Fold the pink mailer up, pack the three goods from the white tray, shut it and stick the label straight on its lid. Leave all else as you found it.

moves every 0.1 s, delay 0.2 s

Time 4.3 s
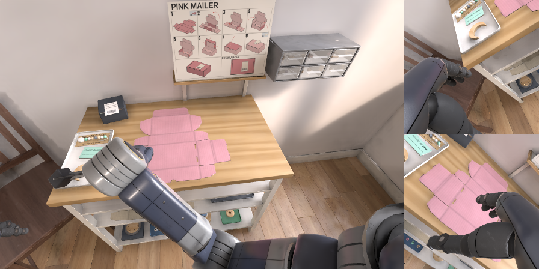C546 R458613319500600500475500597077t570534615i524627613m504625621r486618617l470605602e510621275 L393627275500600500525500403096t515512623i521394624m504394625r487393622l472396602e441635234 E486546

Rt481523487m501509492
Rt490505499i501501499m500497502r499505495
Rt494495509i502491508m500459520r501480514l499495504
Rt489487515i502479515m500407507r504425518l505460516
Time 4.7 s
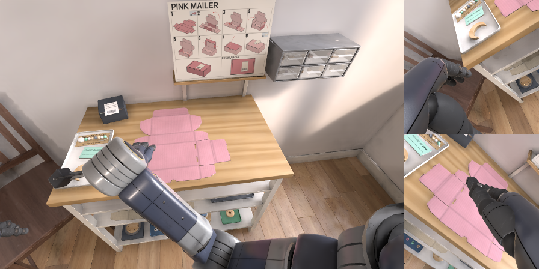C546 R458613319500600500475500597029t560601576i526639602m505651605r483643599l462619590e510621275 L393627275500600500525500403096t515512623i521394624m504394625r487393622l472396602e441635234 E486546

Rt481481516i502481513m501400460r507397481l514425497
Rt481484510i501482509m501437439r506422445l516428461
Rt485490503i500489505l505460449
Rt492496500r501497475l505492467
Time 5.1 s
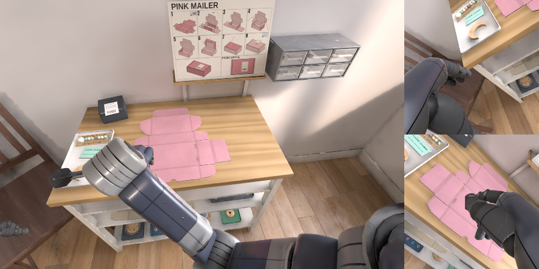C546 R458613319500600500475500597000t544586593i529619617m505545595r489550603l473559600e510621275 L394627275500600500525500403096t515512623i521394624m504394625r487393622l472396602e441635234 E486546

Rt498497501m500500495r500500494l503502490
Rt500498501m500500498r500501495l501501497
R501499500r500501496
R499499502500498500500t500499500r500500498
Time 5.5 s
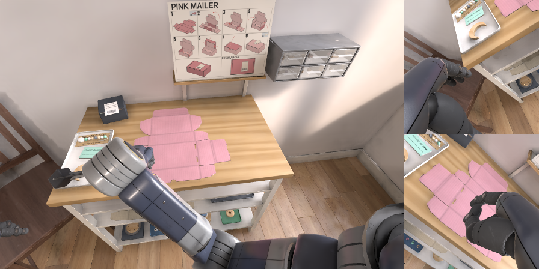C546 R458613319500600500475500597000t533579594i529610621m505540564r490537561l478537555e510621275 L393627275500600500525500403096t515512623i521394624m504394625r487393622l472396602e441635234 E486546

R497499506500495499500t499500500r500500499e501498508
R496499510500493498500e502496513
R495499514500490498500e503495516
R494499518500488498500e504494520
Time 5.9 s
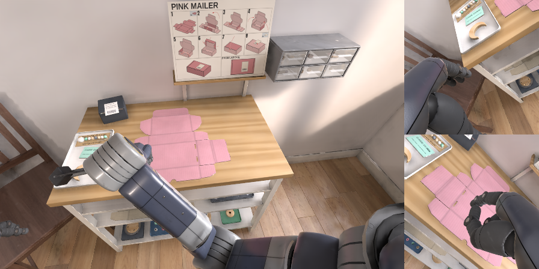C546 R457613321502600500470501596000t533578595i529610621m505540564r490537559l478537554e510621277 L393627276500600500525500403096t515512623i521394624m504394625r487393622l472396602e441635235 E486546

R495500522500487497500e506493523
R497500526500485497500e509492526 L501499499
R500501529500484497500e513491529
R503502532500484497500e517489531
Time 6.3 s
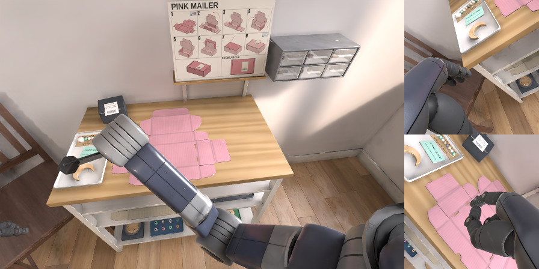C546 R454613330507600500453503588000t532578595i529610621m505540564r490538558l478537554e512618285 L394627275500600500525500403096t515512623i521394624m504394625r487393622l472396602e441635234 E486546

R508503536499484497500e521488532
R514504539499485498500e526487532
R521505541499486498500e531486531
R528506542498487499500e535485529
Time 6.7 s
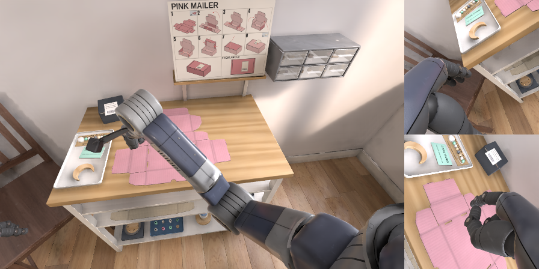C546 R456614345512599501433507574000t532578595i529610621m505540564r490538558l478537554e519613299 L394627275500600500525500403096t515512623i521394624m504394625r487393622l472396602e441635234 E486546

R534506543497488500500e539484526
R540506543498490501500e542483523
R546506542498493502500e544484519
R552506540498495503500e545484515
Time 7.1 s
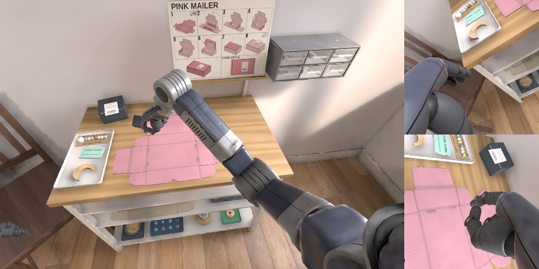C546 R468617365514599501420511559000t532578595i529610621m505540564r490538558l478537554e534606312 L393627275500600500525500403096t515512623i521394624m504394625r487393622l472396602e441635234 E486546

R555505537498497504500e544484510
R557504534499499504500e542484506
R557503530500501504500e540485502
R556502525500503505500e537486500
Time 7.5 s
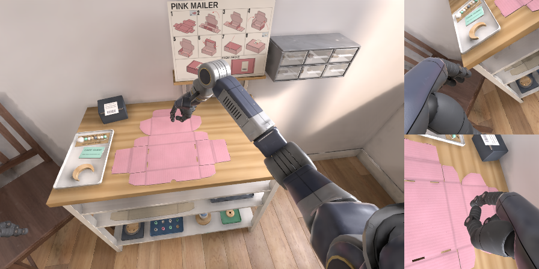C546 R491620382510600498416509553000t532578595i529610621m505540564r490538558l478537554e554599318 L393627275500600500525500403096t515512623i521394624m504394625r487393622l472396602e441635234 E486546

R553500521501503504500e533488497
R548500518501503503500e528488496
R541500513501504503500e523490496
R534499509501503503500e518493496
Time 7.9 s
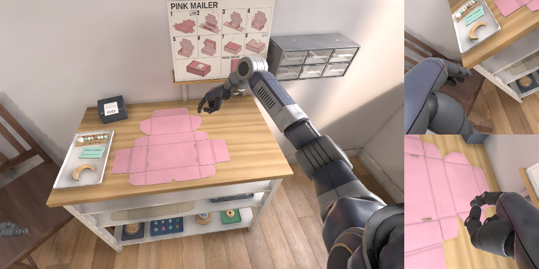C546 R515621394504600499417504556000t532578595i529610621m505540564r490538558l478537554e570592318 L393627275500600500525500403096t515512623i521394624m504394625r487393622l472396602e441635234 E486546

R525499506501502502500e512495497
R515499503501502501500e508496498
R505499501e502498500
hold
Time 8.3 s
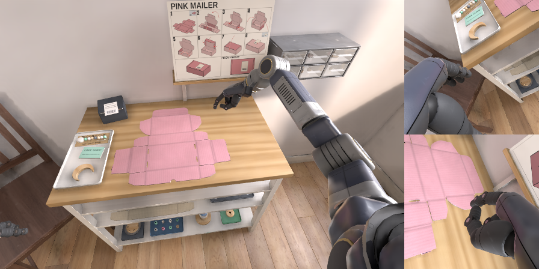C546 R528621398500600500420500560000t532578595i529610621m505540564r490538558l478537554e579589316 L393627275500600500525500403096t515512623i521394624m504394625r487393622l472396602e441635234 E486546

hold
hold
R500499498
hold
hold
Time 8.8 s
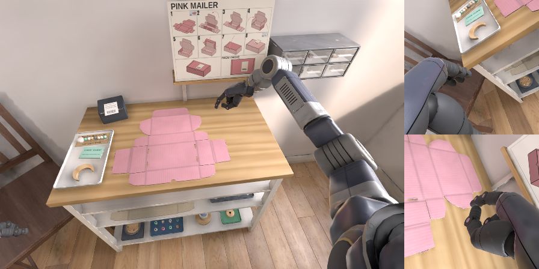C546 R529621399500600500420500560000t532578595i529610621m505540564r490538558l478537554e580589316 L393627275500600500525500403096t515512623i521394624m504394625r487393622l472396602e441635234 E486546

L500499504501501500500
L499497513502503499500
L499495523504504499500
L501492533505506499500
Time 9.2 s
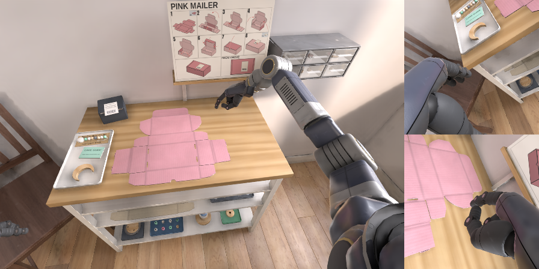C546 R529621399500600500420500560000t532578595i529610621m505540564r490538558l478537554e580589316 L393627276500600500524500403096t515512623i521394624m504394625r487393622l472396602e441635234 E486546

L503489542506509498500e481496511
L507487551507510497500e477494512
L512485557507511497500e476492516
L519484562506512497500e474489521
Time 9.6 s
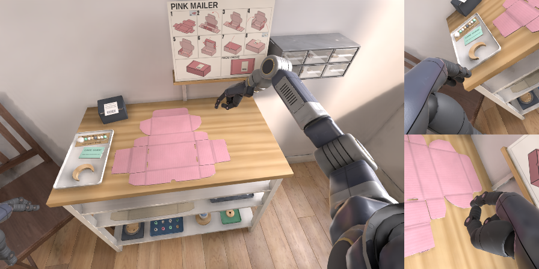C546 R529621399500600500420500560000t532578595i529610621m505540564r490538558l478537554e580589316 L394624291503600507514507401096t515512623i521394624m504394625r487393622l472396602e434634239 E486546

L526483565504513496500e472485523
L532484564502513496500e471481525
L537487561500511497500e471478526
L540491557498510497500e472475528
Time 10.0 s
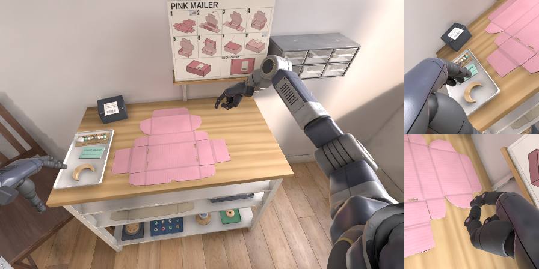C546 R529621399500600500420500560000t532578595i529610621m505540564r490538558l478537554e580589316 L402617319510599513496513401096t515512623i521394624m504394625r487393622l472396602e422628248 E486546

L541495552496508498500e474471529
L538500546495505500500e476468528
L532505541494502501500e479466527
L524508536493499502500e482464526
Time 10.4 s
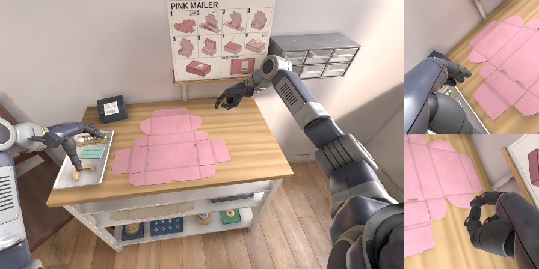C546 R529621398500600500420500560000t532578595i529610621m505540564r490538558l478537554e580589316 L419613345516599506481509402096t515512623i521394624m504394625r487393622l472396602e410617260 E486546

L516509532494496503500e485462524
L506509528495494505500e488463521
L498508524496492505500e491464519
L491505522497491505500e494466516
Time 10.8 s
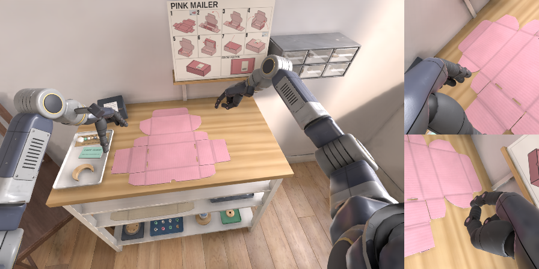C546 R529621398500600500420500560000t532578595i529610621m505540564r490538558l478537554e580589316 L430616361512599495481497402096t515512623i521394624m504394625r487393622l472396602e401600271 E486546

L486502520499490505500e496469514
L485500516500491505500e498474511
L485498513501493505500e499478508
L487496510501494504500e500482506
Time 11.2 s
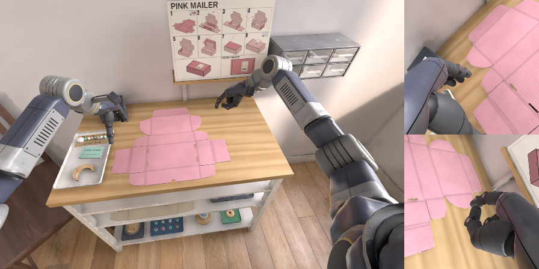C546 R529621398500600500420500560000t532578595i529610621m505540564r490538558l478537554e580589315 L427619372505599490495490401096t515512623i521394624m504394625r487393622l472396602e398585279 E486546

L491496506501496502500e501489505
L496498502501498501500
hold
hold
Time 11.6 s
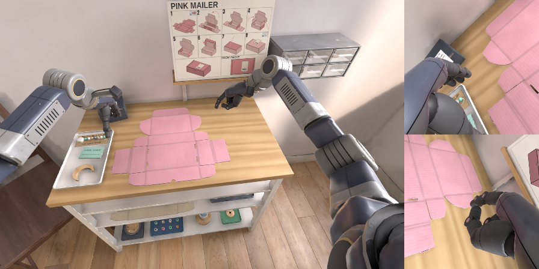C546 R529621398500600500420500560000t532578595i529610621m505540564r490538558l478537554e580589315 L421618377501600491504491401096t515512623i521394624m504394625r487393622l472396602e397577281 E486546

hold
hold
L499499498
L499499497
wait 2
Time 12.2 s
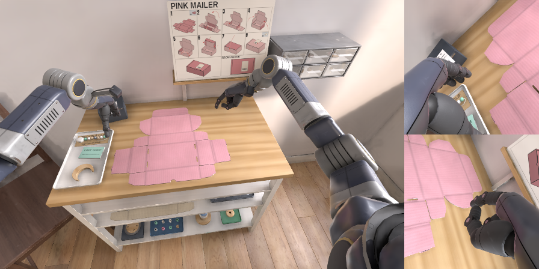C546 R529621398500600500420500560000t532578595i529610621m505540564r490538558l478537554e580589316 L420618377500600491505491401096t515512623i521394624m504394625r487393622l472396602e397577281 E486546

L501499499
R500502499 L501502499
R500509499e498508502 L500508499e502508502
R500516499e498516502 L500516499e501517502
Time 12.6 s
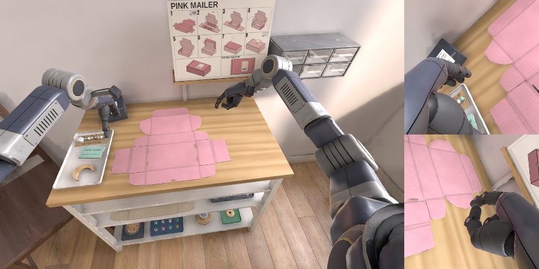C546 R529621398500600500420500560000t532578595i529610621m505540564r490538558l478537554e580589316 L420618377500600491505491401096t515512623i521394624m504394625r487393622l472396602e397577281 E486546

R500522499e498521502 L500522499e502522501
R499524499e497522501 L500525499e502523501
R500523498e497522501 L500524498e502522501
R500519498e498519501 L500520498e501520501
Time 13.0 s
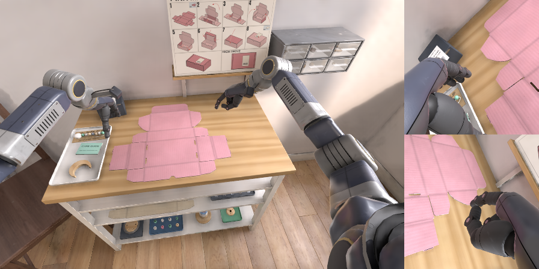C547 R529622398500600500420500560000t532578595i529610621m505540564r490538558l478537554e580588315 L420619377500600491505491401096t515512623i521394624m504394625r487393622l472396602e397576281 E486546

R500517498e498518502 L500517498e502519502
R500518499e498518502 L500518499e502519502
R500519499e498518502 L500518499e502519502
R500518499e498518502 L500518499e502519502
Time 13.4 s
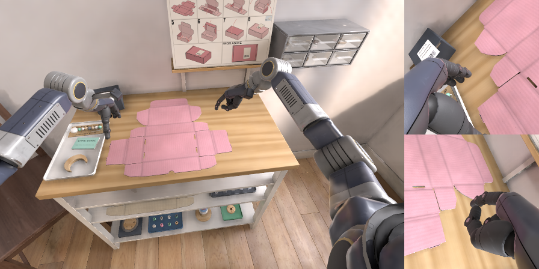C546 R529623398500600500420500560000t532578595i529610621m505540564r490538558l478537554e580590315 L420620377500600491505491401096t515512623i521394624m504394625r487393622l472396602e397578281 E486546

R500516499e498517502 L500517499e501519502
R500512499e499516503 L500513498e501516502
R500506498 L500505498e501509502
hold
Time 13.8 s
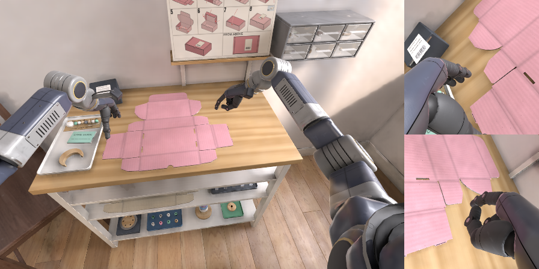C546 R529622398500600500420500560000t532578595i529610621m505540564r490538558l478537554e580588315 L420619377500600491505491401096t515512623i521394624m504394625r487393622l472396602e397577281 E486546

R500499499
hold
hold
R499506499 L500507500
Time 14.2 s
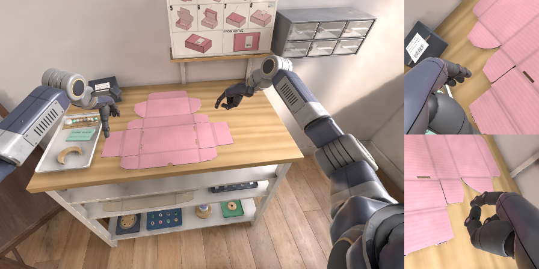C546 R529621398500600500420500560000t532578595i529610621m505540564r490538558l478537554e580589316 L420618377500600491505491401096t515512623i521394624m504394625r487393622l472396602e397577281 E486546

R499513498 L499514499
R500516498 L499516499
R500515499 L499515499500499500500
R499515499 L499516499
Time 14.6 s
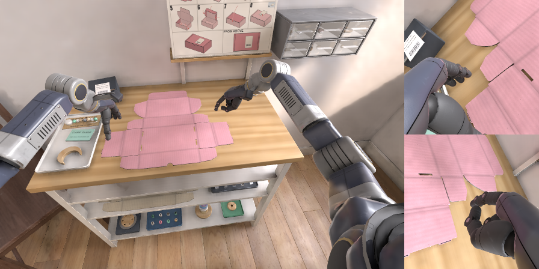C546 R529625398500600500420500560000t532578595i529610621m505540564r490538558l478537554e580590315 L420622377500600491505491401096t515512623i521394624m504394625r487393622l472396602e397579281 E486546

R499515499 L499516499
R500515499 L499515499
R500514499 L500515499
R500511498 L500511499
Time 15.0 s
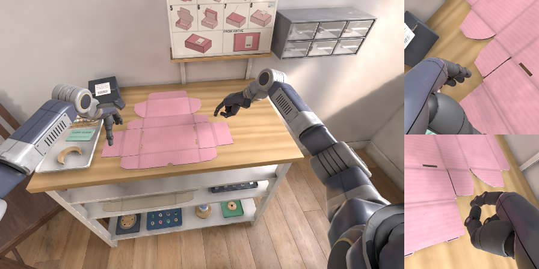C546 R528632398500600500420500560000t532578595i529610621m505540564r490538558l478537554e579594314 L420629377501600491506491401096t515512623i521394624m504394625r487393622l472396602e398583280 E486546

R500508498500500499500 L501508498
R500507498 L501508498
R500507498 L500508498e501501501
R500507499 L500508498
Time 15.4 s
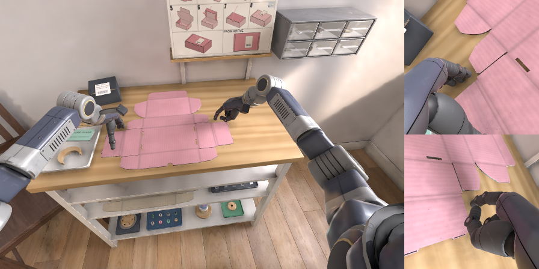C546 R528637398500600500420500560000t532578595i529610621m505540564r490538558l478537554e578596313 L420634377500600492506492401096t515512623i521394624m504394625r487393622l472396602e399586280 E486546

hold
hold
R499506499i500498501
R499505498i500498501 L501506498
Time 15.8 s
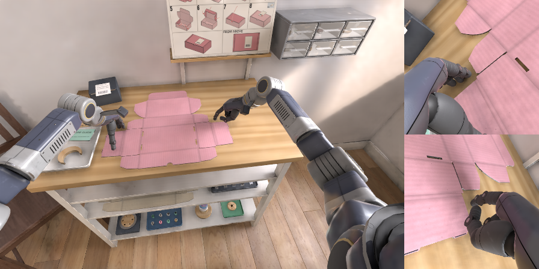C546 R528637399499600501420498560000t532578595i529611621m505540564r490538558l478537554e577597314 L420634378500600494506494400096t515512623i521394624m504394624r487393622l472396602e398586280 E486546

R500502494i500497501 L506503495m501500502
R501500489 L511500490
R504499484 L513500485
R508499480i501496502e514505488 L513500480
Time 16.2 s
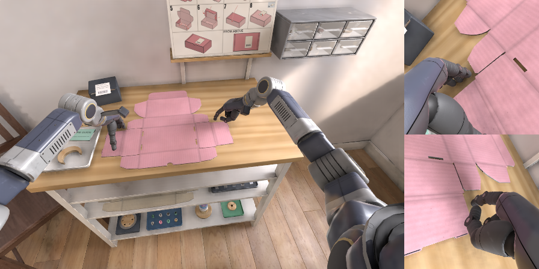C546 R529637397499600501420499560000t532578595i528612621m505540564r490538558l478537554e578597313 L421634376500600493506493400096t515512623i521394624m503391625r487393622l472396602e398586279 E486546

R511500479i501496502 L511501478m502505501
R511500479 L511501479
R510501480 L510501479m501505501
R510501480 L510501480m500505501e494502491
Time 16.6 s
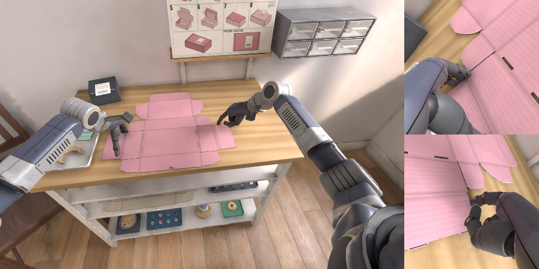C546 R532636389500600501420499560000t532578595i529611621m505540564r490538558l478537554e584600307 L426634369500600493506493400096t515512623i521394624m505391626r487393622l472396602e396588275 E486546

R510501480 L511501480
R510501481 L510501480
R508501484 L508502484m500503500
R505501489i500497500 L505502489m500503500
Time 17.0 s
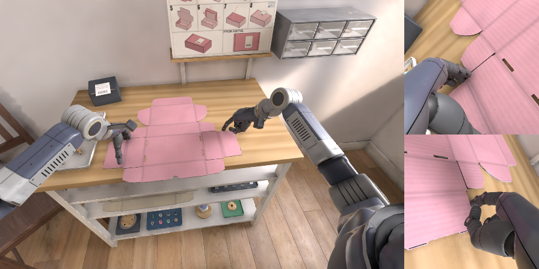C546 R537637381500600501420499560000t532578595i529610622m505540564r490538558l478537554e589604300 L431634361500600492506492400096t515512623i521394624m505394626r487393622l472396602e393590271 E486546

R502501494 L503501493
R501499498 L501500497m500503500
R500491502i500496501 L497492501
R499483507500499501500i499496502 L496484502499501500500
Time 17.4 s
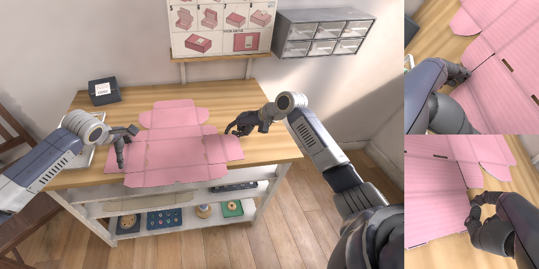C546 R539637378500600500420500560000t532578595i529610621m505540564r490538558l478537554e590607296 L433634357500600492506492400096t515512623i521394624m504394625r487393622l472396602e392591269 E486546

R497488519504497506500i500501500 L506486497501508499500m500499500
R496497531508495511500i500503500 L519493491501515499500m500497500e498498499
R495502536509494513500i500503499 L525497488501517499500e499499499
R496503537509493514500 L526498489502517499500e500501499
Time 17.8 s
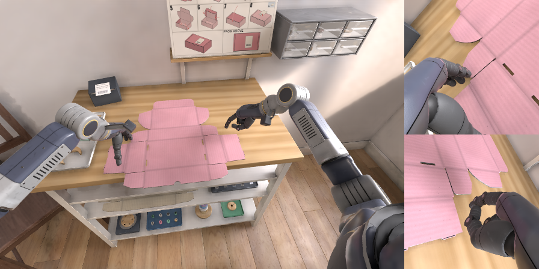C546 R538632384494600504418493557000t532578595i529607622m505540564r490538558l478537554e590604299 L435629356501600492497492400096t515512623i521394624m504396626r487393622l472396602e391590269 E486546

R496503537510493514500 L526499488501517499500
R496503534509494513500 L525498488501517499500
R497501521506497508500 L525498488502517499500
L525498488502518499500
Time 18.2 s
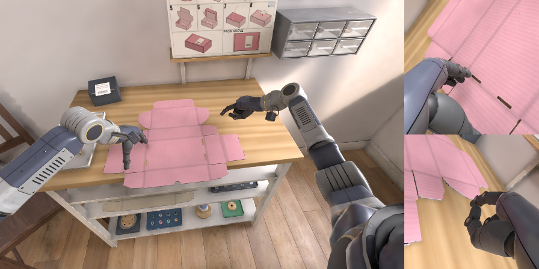C546 R535634401472595515417468546000t532578595i529609621m505540564r490538558l478537554e581602307 L446628352499600494471494405096t515512623i521394624m504394626r487393622l472396602e391590269 E486546

L526498487501518499500
L526498487501517499500
L526499488501517499500
L525499489501517499500e505498508
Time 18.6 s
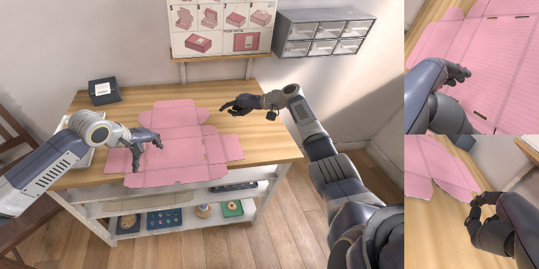C546 R534634405467593518418463543000t532578595i529610621m505540564r490538558l478537554e577599311 L458628347499600497446497416096t515512623i521394624m504394626r487393622l472396602e392591269 E486546

L525498489502517499500
L524499489502517499500
L522509489501515499500
L517517491501512499500
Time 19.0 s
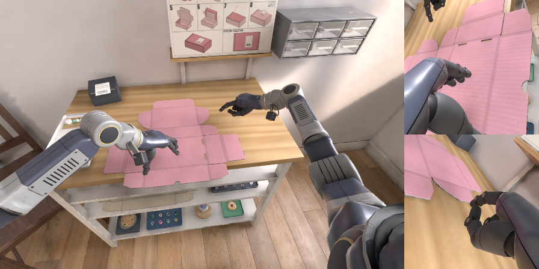C546 R534634405467593518418463544000t532578595i529610621m505540564r490538558l478537554e578599311 L469627342500600499426499433096t515512623i521394624m504394626r487393622l472396602e395591272 E486546

L509513495500507500500
L503504498500502500500
hold
hold
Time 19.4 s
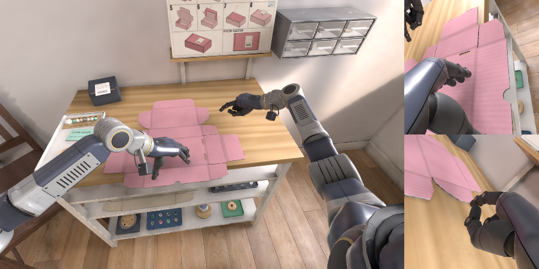C546 R534634405467593518418463544000t532578595i529610621m505540564r490538558l478537554e578599311 L476632340500600500416500445096t515512623i521394624m504394626r487393622l472396602e398594274 E486546

hold
hold
R499499498 L499500499
R499498498
L499499499
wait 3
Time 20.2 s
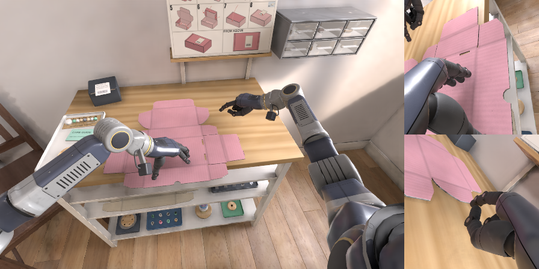C546 R534634405467593518418463544000t532578595i529610621m505540564r490538558l478537554e578600311 L475632340500600500417500445096t515512623i521394624m504394626r487393622l472396602e398594274 E486546

L496505500500501500500
L494511501501501500500
L495509499508500501500
L498505496514500503500e492508484
L499504495517500503500m498500500e493509482
